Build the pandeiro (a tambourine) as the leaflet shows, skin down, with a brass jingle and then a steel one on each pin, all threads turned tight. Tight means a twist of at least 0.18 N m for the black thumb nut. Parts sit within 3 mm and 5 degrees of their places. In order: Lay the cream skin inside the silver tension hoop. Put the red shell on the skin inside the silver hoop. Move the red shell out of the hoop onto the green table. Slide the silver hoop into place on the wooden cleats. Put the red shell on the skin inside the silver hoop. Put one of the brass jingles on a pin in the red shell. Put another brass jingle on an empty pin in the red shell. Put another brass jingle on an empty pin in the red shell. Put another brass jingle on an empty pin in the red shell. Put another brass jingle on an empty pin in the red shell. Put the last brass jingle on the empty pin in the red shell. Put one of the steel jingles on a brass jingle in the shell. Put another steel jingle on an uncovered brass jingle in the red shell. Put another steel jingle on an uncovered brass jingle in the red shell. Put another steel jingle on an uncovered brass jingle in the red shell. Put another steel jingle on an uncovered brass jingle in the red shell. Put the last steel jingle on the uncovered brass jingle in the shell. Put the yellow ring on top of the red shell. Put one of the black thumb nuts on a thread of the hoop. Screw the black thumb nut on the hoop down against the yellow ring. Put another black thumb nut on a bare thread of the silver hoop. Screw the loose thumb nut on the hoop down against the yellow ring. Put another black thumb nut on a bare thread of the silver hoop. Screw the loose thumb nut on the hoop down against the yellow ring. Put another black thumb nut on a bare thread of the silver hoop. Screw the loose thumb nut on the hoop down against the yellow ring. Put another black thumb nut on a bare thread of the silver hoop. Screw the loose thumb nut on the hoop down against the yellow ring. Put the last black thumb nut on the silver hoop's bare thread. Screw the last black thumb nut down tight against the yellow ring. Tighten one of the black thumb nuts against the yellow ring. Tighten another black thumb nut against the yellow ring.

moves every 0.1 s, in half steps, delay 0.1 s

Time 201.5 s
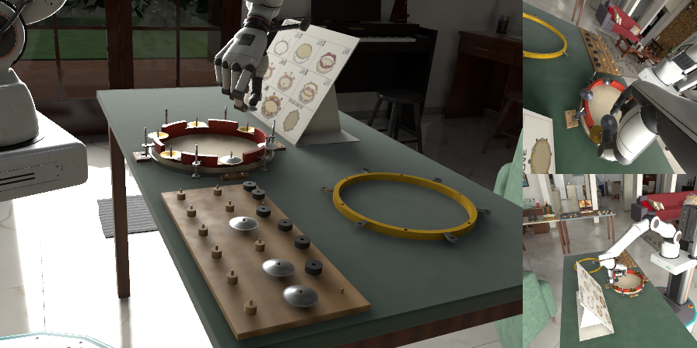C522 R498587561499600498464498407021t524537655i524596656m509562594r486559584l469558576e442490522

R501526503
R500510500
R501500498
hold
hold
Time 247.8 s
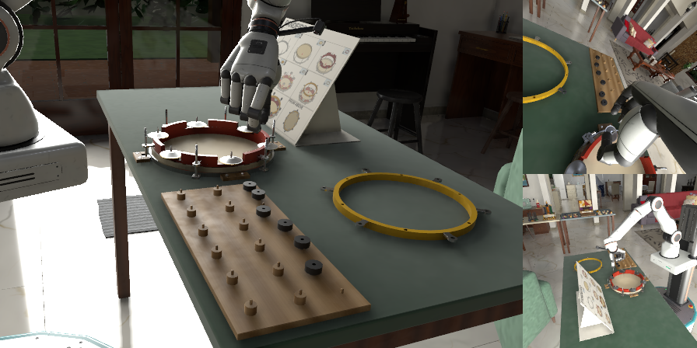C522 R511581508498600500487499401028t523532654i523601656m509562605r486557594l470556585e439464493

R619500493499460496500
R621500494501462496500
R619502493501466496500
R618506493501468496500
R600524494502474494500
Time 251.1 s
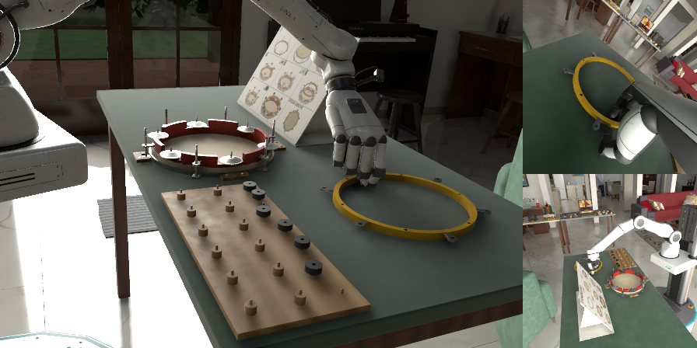C522 R560606506500600500533500406011t524543654i525589656m509562603r486557591l470556583e462491496

Rt500504500i500496500
hold
Rt500504500i500495500
Rt500503500i500496500
Rt500503500i500495500
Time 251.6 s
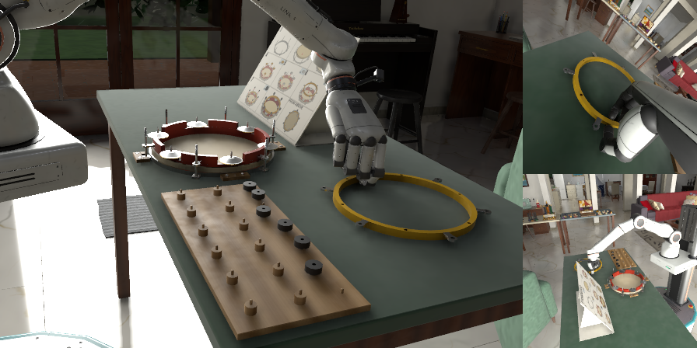C522 R560606506500600500533500406004t524547654i525584656m509561606r486557594l469556584e462491496

Rt500503500i500495500
Rt500503500i500495500
Rt500503500i500495500
Rt500504500i500500501
Rt501502499i501498499m500501500
Rt502508496i502492495m500500496r500500497l501500498
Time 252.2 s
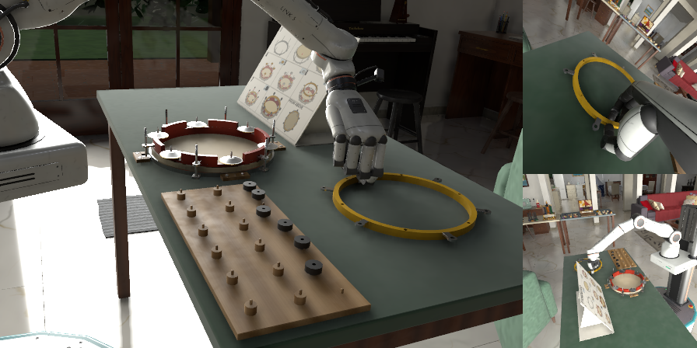C522 R559606506500600500533500406000t524551655i526580657m509561606r486557594l469556584e462491496

Rt502514492i503485491m500499495r500500496l501501496
Rt502516492i503483490m500500495r500500496
Rt502516492m500500495r500500496l501501496
Rm500500495r500500496l501501497
Ri503483491m500500496r500500496l501501497
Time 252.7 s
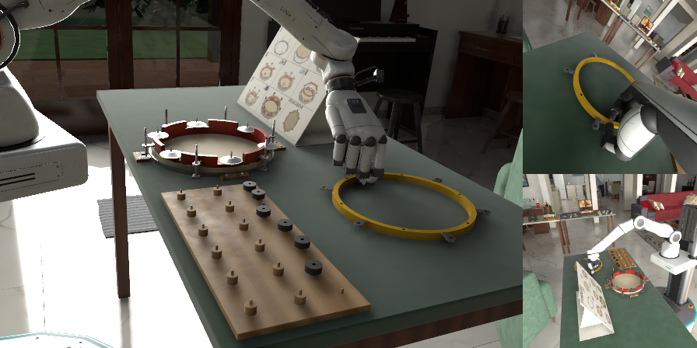C522 R560606506500600500533500406000t525552654i527579656m509561598r486557588l470557579e462491497

Rm500500496r500501496l500501497
Rm500500496r500501496l500500497
R498498499500500500500m500500496r499501496l500500497
R497496501496500499500m500501496r499501496l500501497
R497492501492500498500
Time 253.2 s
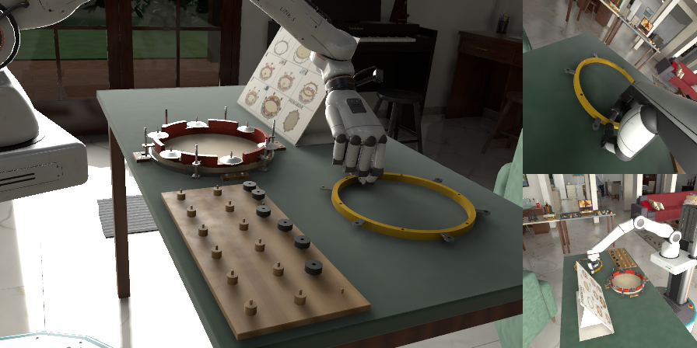C522 R560606506501600498534498406000t525552654i526578657m509562591r486558582l470558574e462491497

R497484501489500496500
R497476501487502496500m500502499r500502499l500501499
R497466501487502496500
R497458501487500496500
R499452502i504483489r499502499
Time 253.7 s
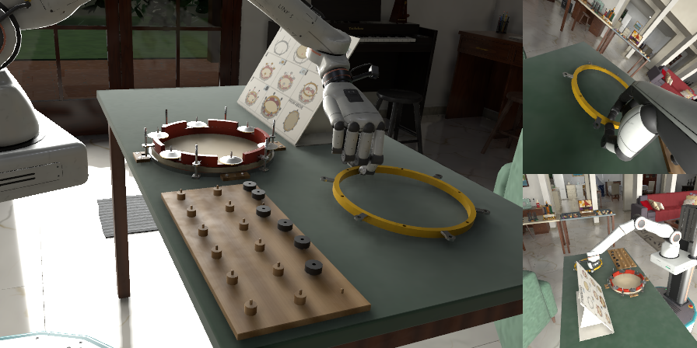C522 R560599506504599486533485407000t523553654i526579658m509564589r486560580l469560572e460491500

R498456499496500499500
R499462497
R498472499
R498486499
R498494499
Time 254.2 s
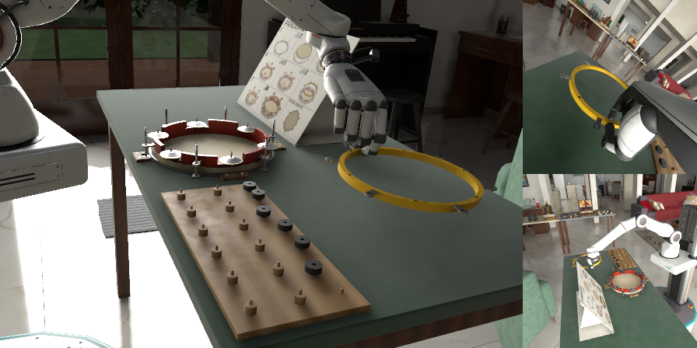C522 R560591506505599485533484407000t523553654i526579658m509564589r485561579l469560572e458488500

hold
hold
R498480499499498497500
R498460499499496497500
R489438503499494497500
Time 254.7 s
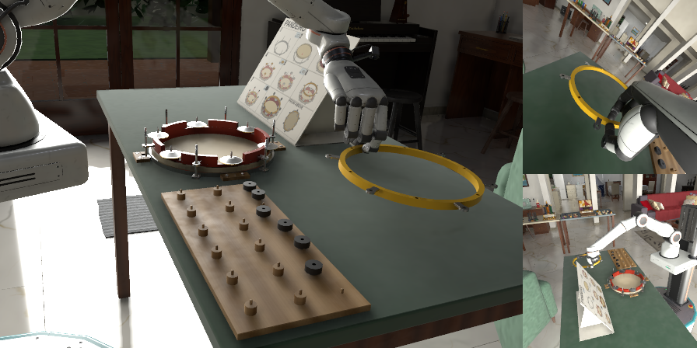C522 R560586506506599485534484408000t523553654i526579658m509564589r485561579l469560572e457485499

R474432509498492499500
R445448521499488497500
R418476529499484497500
R406492534499484497500
R405496535498482499500
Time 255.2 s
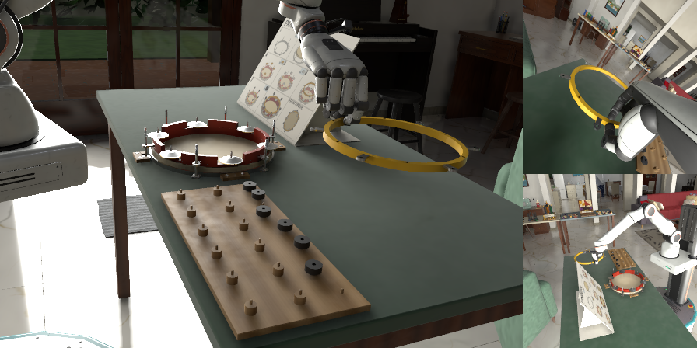C522 R544576512510598486545483413000t523553654i526579658m509564589r485561579l469560572e442468497

R408498534498482499500t504515494i504482488
R404498533499482497500
R404498533499482497500
R408498534500480500500
R408498534500480500500
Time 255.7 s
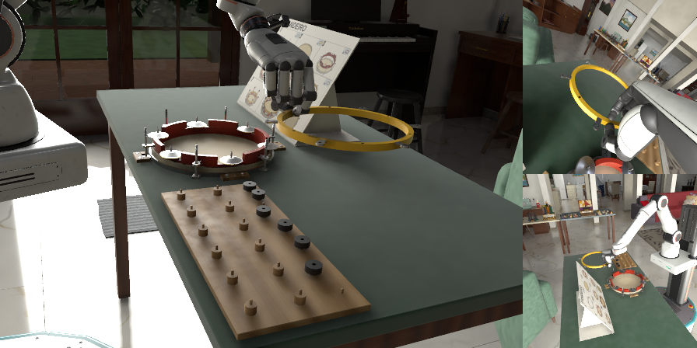C522 R518576522515598487561481423000t524553654i526579658m509564589r485561579l469560572e425456496

R408498532500482500500
R408498534500482500500
R408498534500484500500
R408498534500486500500
R408498532500486500500
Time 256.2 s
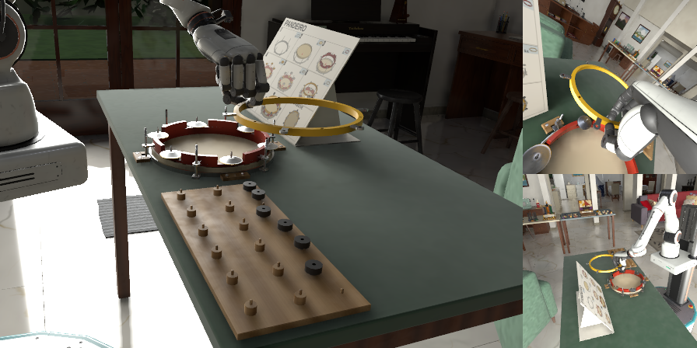C522 R493576532519598490572479434000t524553654i526579658m509564589r485561579l469560572e411450493

R408498532500488500500
R410498535502492501500
R410500535502496501500
R410500535499498502500
R410498535
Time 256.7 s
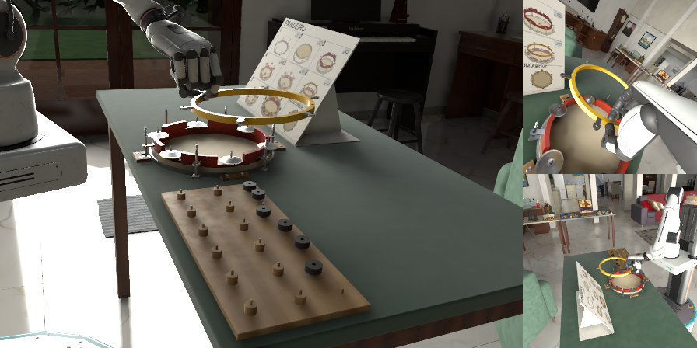C522 R467576542521597491577478440000t524553654i526579658m509564589r485561579l469560572e401449493

R414500534
R428514528
R445526521
R471530512
R490528505
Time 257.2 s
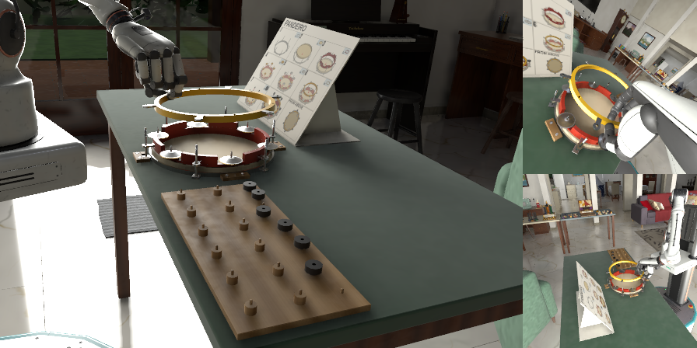C522 R450580549521597491577478440000t524553654i526579658m509564589r485561579l469560572e396451499

R498516499
R501504498
R501498498
hold
Rt504514494i504482487
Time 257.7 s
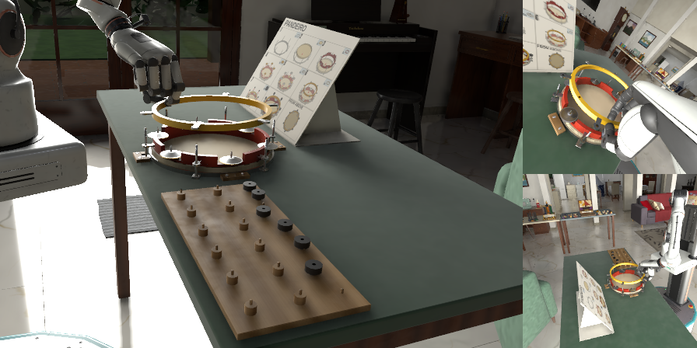C522 R450583549520598491577479440000t524553654i526579658m509564589r485561579l469560572e397451501

hold
R501498496
R503498497
hold
hold
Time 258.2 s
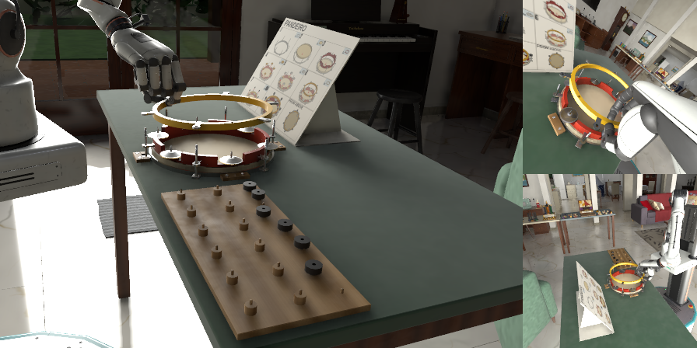C522 R450583549520598491577479440000t524552654i527578657m509564589r485561579l469560572e397451501

R499498497501500498500
hold
R501500496500500500500
R501508496
R501514496501500503500
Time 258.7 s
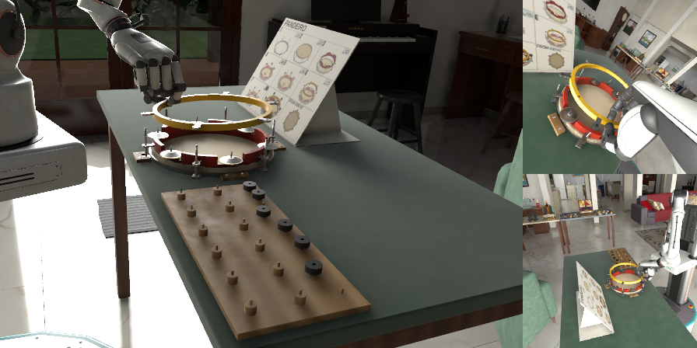C522 R450584549519598491577479440000t524552654i527578657m509564589r485561579l469560572e397452501

R499518496501500504500
R499518496
R501514498
R501508498
hold
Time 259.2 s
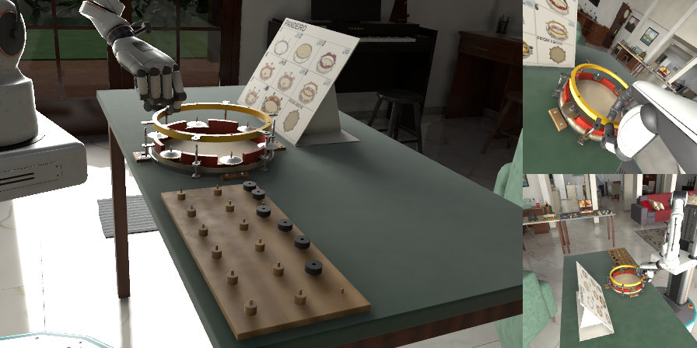C522 R450588548517598492577481439000t524552654i527578657m509564589r485561579l469560572e398453503

R501498498500498500500
hold
hold
hold
R501498498502500501500
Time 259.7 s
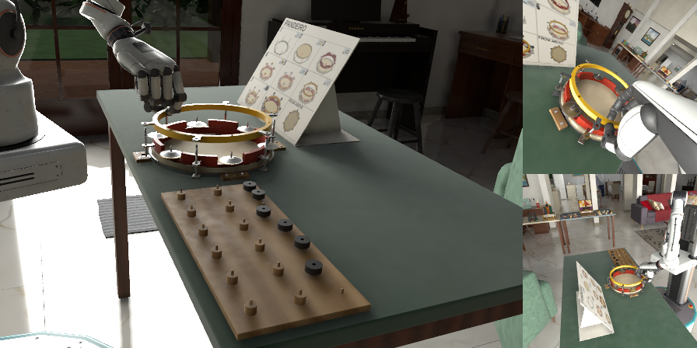C522 R450589548517598492578482440000t524552654i527578657m509564589r485561579l469560572e398453503

R501500498501500503500
R501504496t504514495i504481487
R501508498
R501508498
R501506498
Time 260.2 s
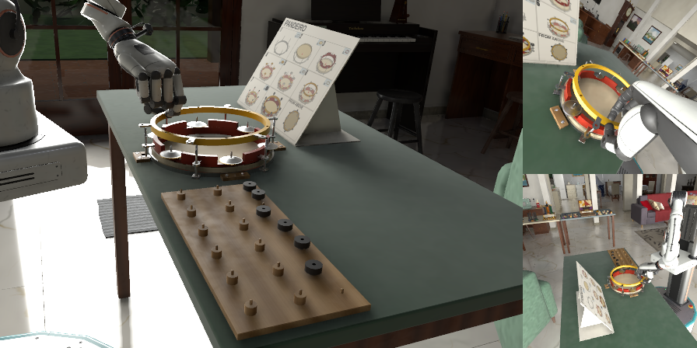C522 R450590548515599493578483440000t525552655i526578657m509564589r485561579l469560572e398453504

R501504498
R501504498
R501504498
R501504498
R501506498
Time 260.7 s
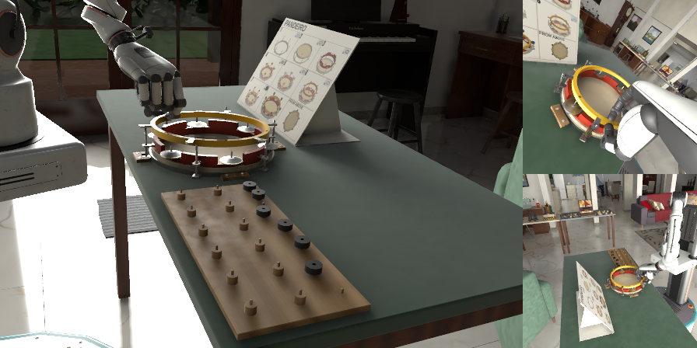C522 R450592548515599492578483440000t525551655i526577657m509564589r485561579l469560572e399454505

R500506500
R500506500
R501506498
R499508497
R501496498t503516493i504483488
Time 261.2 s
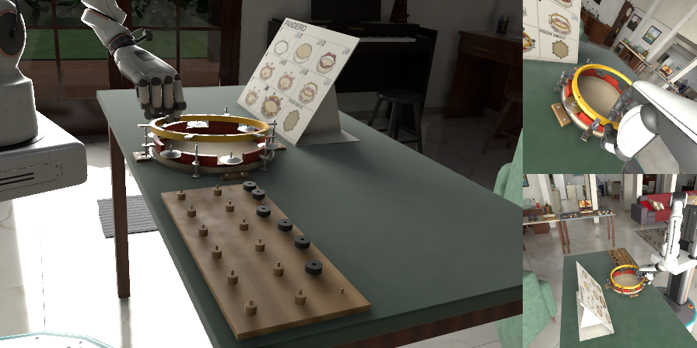C522 R450594549516598492578483440000t525551655i526577656m509564589r485561579l469560572e399455507

R501494498
hold
hold
hold
hold
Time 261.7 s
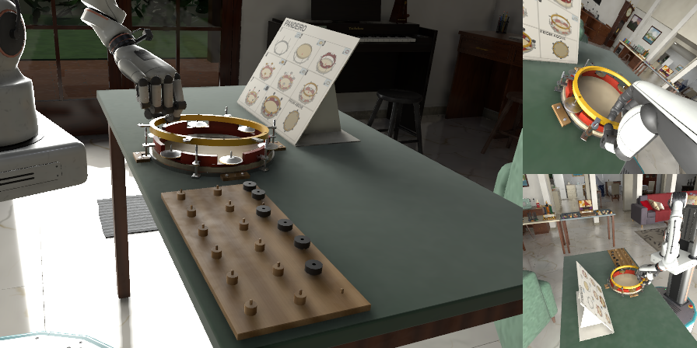C522 R450593549516598492578483440000t525551655i526577656m509564589r485561579l469560572e399454506

R499492496
R501482496
R501478498502500501500
R501478498
R501480498
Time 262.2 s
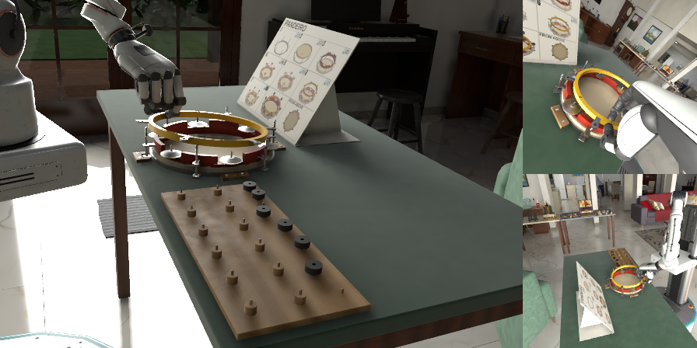C522 R450589548515599493578484440000t525551655i526577656m509564589r485561579l469560572e398453503

R501480498498500499500
hold
R501496498
hold
hold
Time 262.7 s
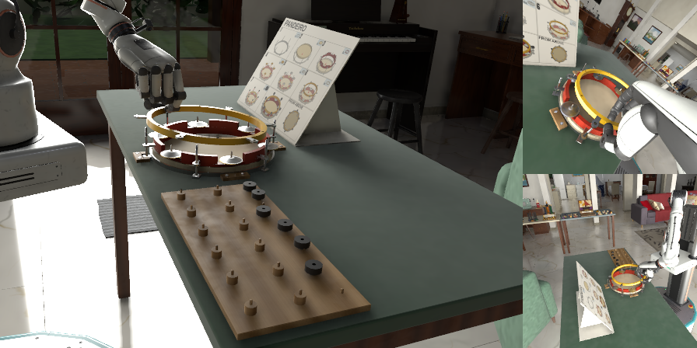C522 R450587549515599493578484440000t526551655i526577656m509564589r485561579l469560572e398452501

R501496498501498498500
R501494498501494496500
R501496498501492496500t501516492i503484489
R501498498501494496500
R501502496502494494500
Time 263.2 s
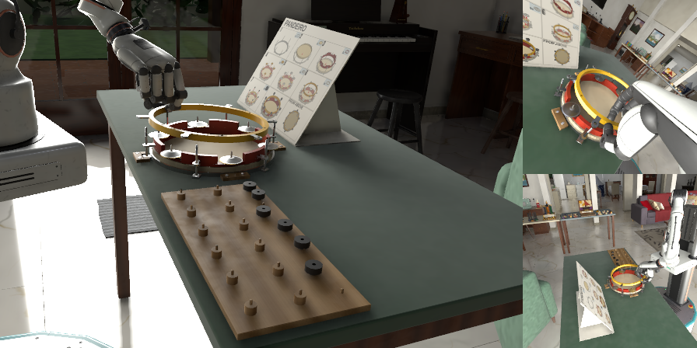C522 R450587549517598494581483444000t526551655i529577656m509564589r485561579l469560572e397451500

R501502498502494494500
R501502498501494496500
R501502496501494496500
R501502496503494497500
R501502498503494497500
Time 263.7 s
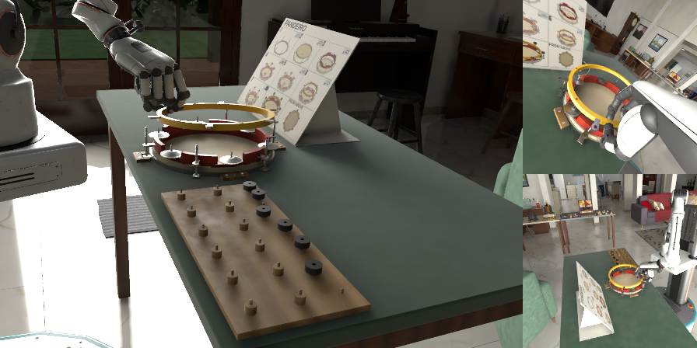C522 R450588549520598497583481448000t525552655i530577655m509564589r485561579l469560572e396451499

R501504498501494496500
R501504498501494496500
R501502498501496496500
hold
R501498498t503516492i500484490
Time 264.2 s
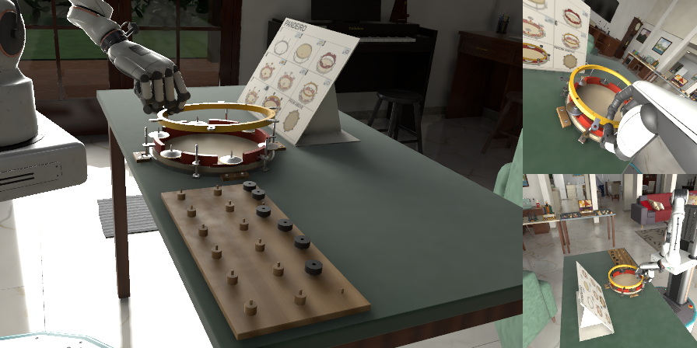C522 R451589549523597499585480451000t525552655i530577655m509564589r485561579l469560572e396451500

hold
hold
R501498498502502501500t503517492i503485491
R501498498504504501500
R501498498504506501500
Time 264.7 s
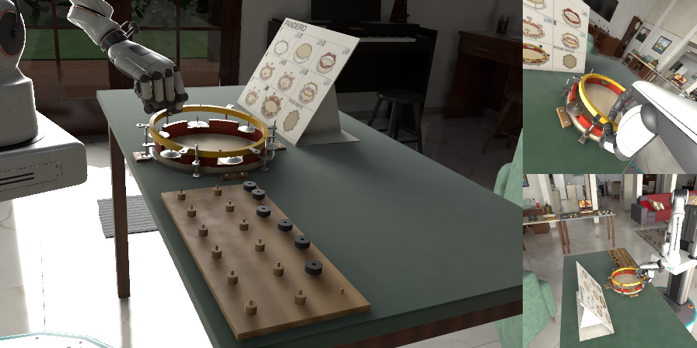C522 R451589549522598500584481450000t528552655i530577656m509564589r485561579l469560572e396451499

R501498498502506501500i500483489
R501498498502506501500
R501498498504506501500
R501500496503506503500
R501498496503504503500
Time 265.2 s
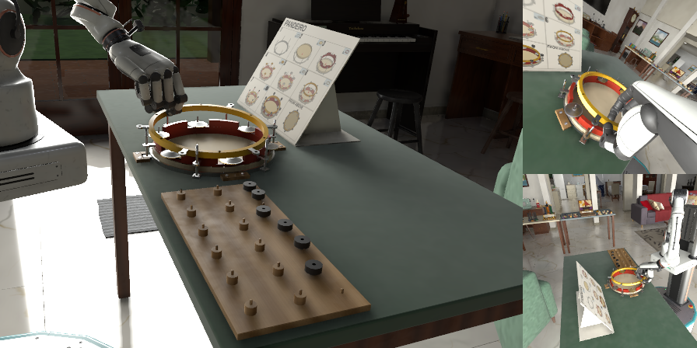C522 R451589549520598502581484444000t527552655i527577656m509564589r485561579l469560572e397451499

R501498496504506501500t501516492i503484490
R499498497504506501500
R499500497504506501500
R501498498504506501500
hold
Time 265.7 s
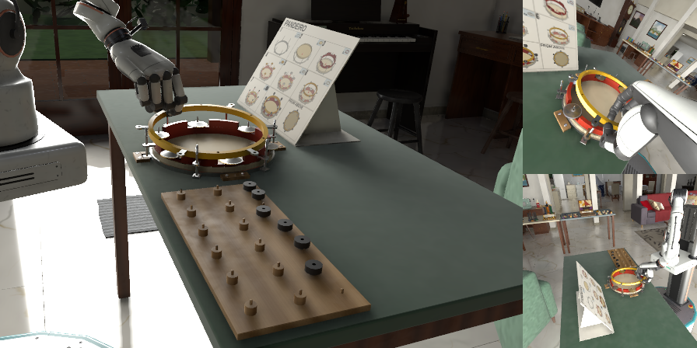C522 R451589549519598504578487439000t527552655i528577656m509564589r485561579l469560572e397450498

R501498498
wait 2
R501492498498498499500
R501486498496496499500
R499482497496496499500
R499484497496496499500
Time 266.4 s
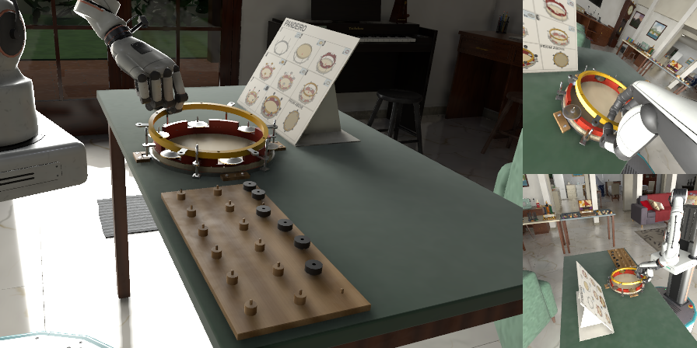C522 R451587549519598503579486441000t527552654i528577656m509564589r485561579l469560572e397450497

R500486500497494497500
R500488500497494497500
R500488500495494496500
R500488500495494496500
R500494500496496499500
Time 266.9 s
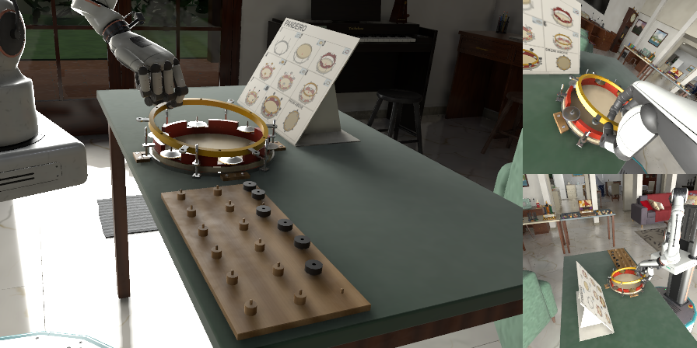C522 R451584549521598500582482446000t527552654i527578657m509564589r485561579l469560572e396449496

R500502500496496499500
R500508500495494496500
R498510499495494496500
R498512499497494497500
R500512500497494497500
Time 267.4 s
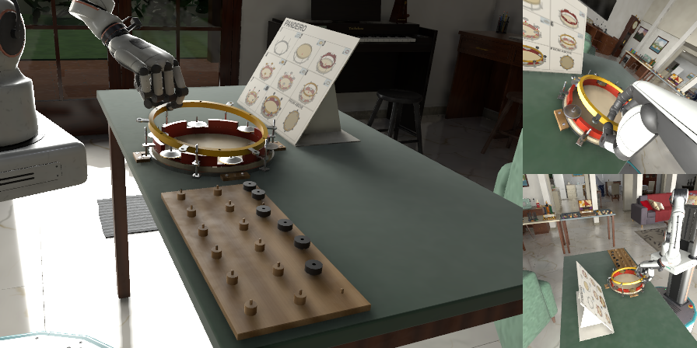C522 R450586549522597497584479450000t527552654i527578657m509564589r485561579l469560572e396450499

R501512498497494497500
R501512498497496497500
hold
R501500498500498500500
hold
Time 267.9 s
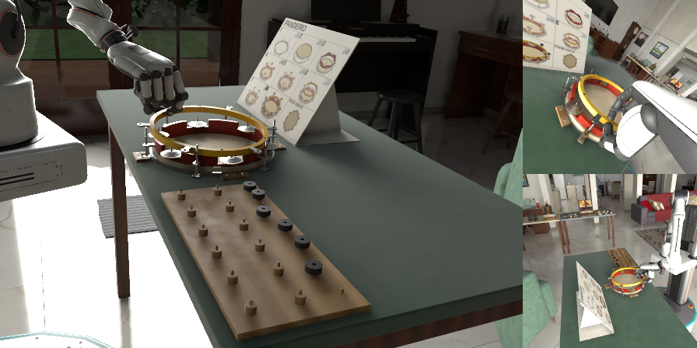C522 R451589549524597495585477453000t527552654i527578657m509564589r485561579l469560572e396452501

Rt499515493
hold
hold
R500502500497496495500
R500508500496492492500
R500512500494490492500
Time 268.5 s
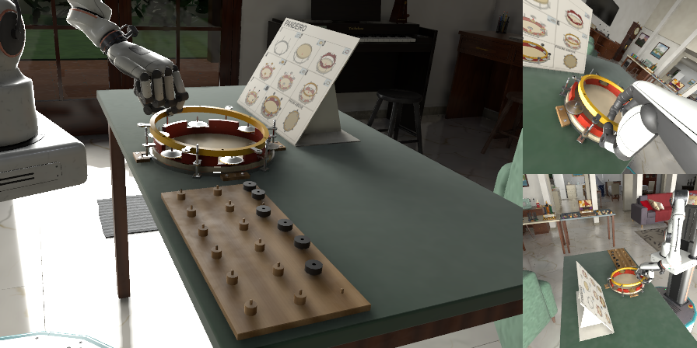C522 R451590549526596495586475455000t527552654i527578657m509564589r485561579l469560572e396452503

R500510500494488492500
R501498498500500500500
hold
hold
hold
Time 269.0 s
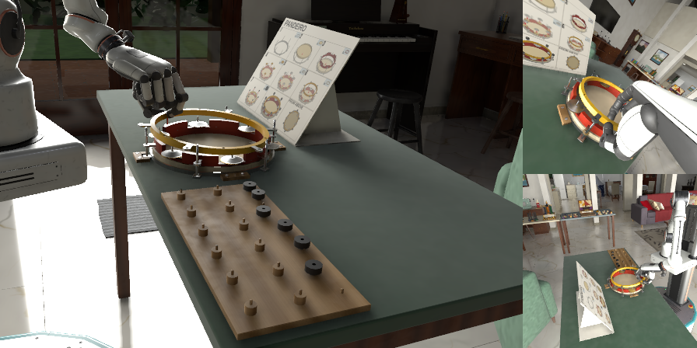C522 R451591549528596494586472457000t527552654i527578657m509564589r485561579l469560572e395453504

hold
hold
R502498501500498500500
R500490500
R501482498
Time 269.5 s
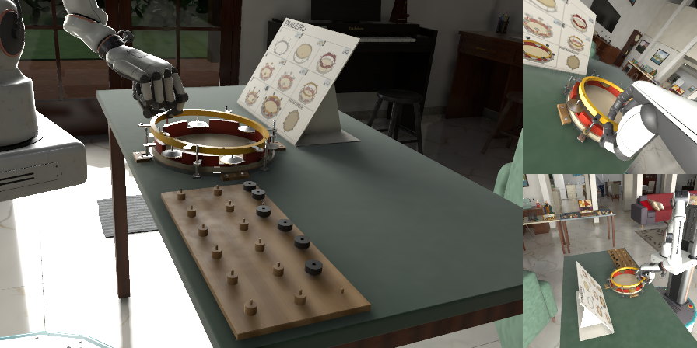C522 R451590549527596494586473458000t527552654i527578657m509564589r485561579l469560572e395453503

R501480498
R500480500
R500478500
R500478500
R499486502i503482488
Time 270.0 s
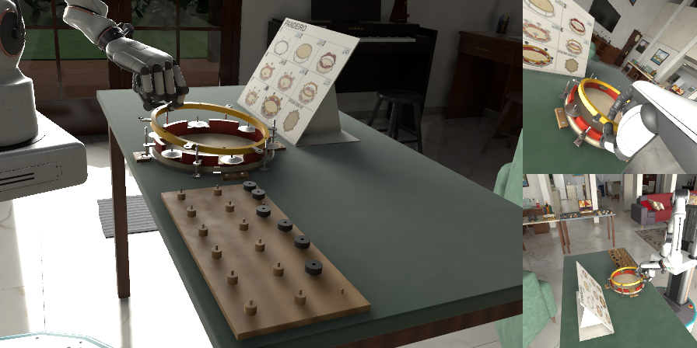C522 R451585548527596494586473458000t527553654i527579657m509564589r485561579l469560572e395450499

hold
hold
R497496501
hold
R500496500503502503500
R501496498506506508500t499514494i504482487
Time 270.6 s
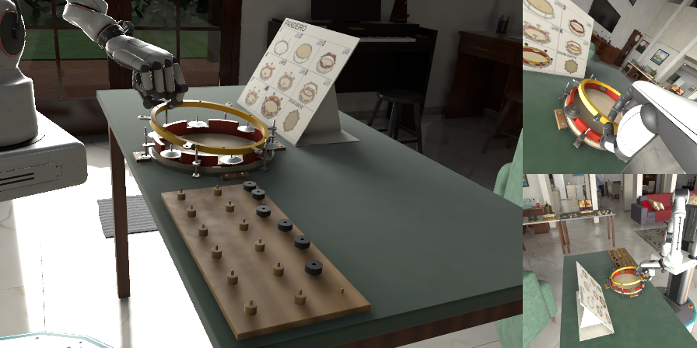C522 R451585548526596495586474457000t526553654i526578657m509564589r485561579l469560572e395450498

R503496497507508511500
R503496497507510513500
R502496494507510513500
R504496495505508510500
R501498496503504505500
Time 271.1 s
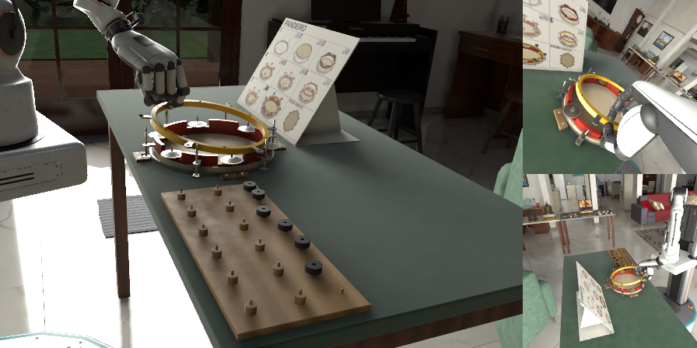C522 R451584548515599499584487448000t526552654i527578656m509564589r485561579l469560572e397448494

hold
hold
R501498498501500498500
R501498498499502496500
R501498498497504491500
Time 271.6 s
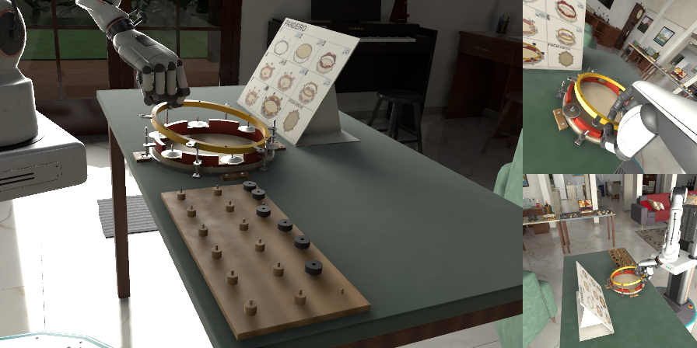C522 R451584548515599499583487447000t525552654i527578656m509564589r485561579l469560572e397449494

R498500499495506488500
R498500499493506487500
R500496500493504487500
R500494500494502486500
R499494497493500487500
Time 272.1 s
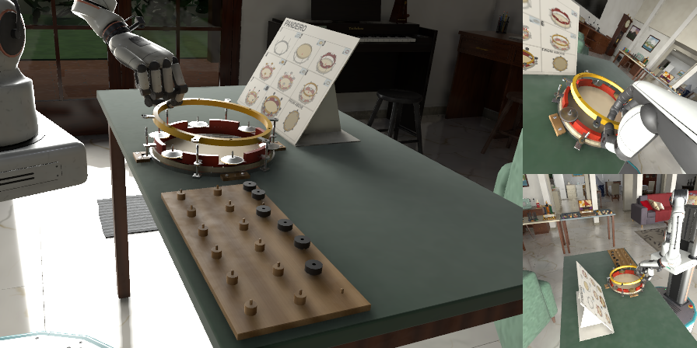C522 R451584548526596493579475444000t524553654i527578656m509564589r485561579l469560572e396451501

R499492497495500490500
R499494497498500493500
hold
R501498498
hold
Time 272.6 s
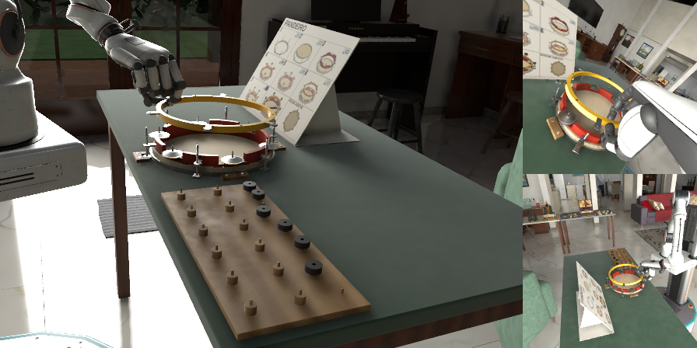C522 R451583548531595491578469445000t523553654i527578656m509564589r485561579l469560572e395452503

hold
R501500498501502498500
R500502500501504498500
R499506502501506496500
R499510502499508496500
